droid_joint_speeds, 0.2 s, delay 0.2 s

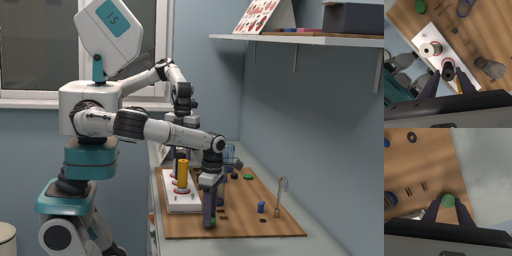R joints 109 62 -122 99 -83 74 -121, 460 -362 36, 0 0 -100, -43 -90 0, 44. L joints 117 1 -103 90 -62 79 -35, 383 -67 160, 0 0 -100, 88 -47 0, 51. Torso joints 327. Base. Camera 252 -1618 619, 11 97 -22, 99 -10 5

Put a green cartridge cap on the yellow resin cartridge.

[0.39, -0.11, 0.15, 0.46, 0.13, 0.29, 0.59, 0.72, 0.19, 0.42, 0.05, 0.26, -0.03, 0.29, -0.28, 0.61, -0.002, 0.000, 0.000, 0.00]
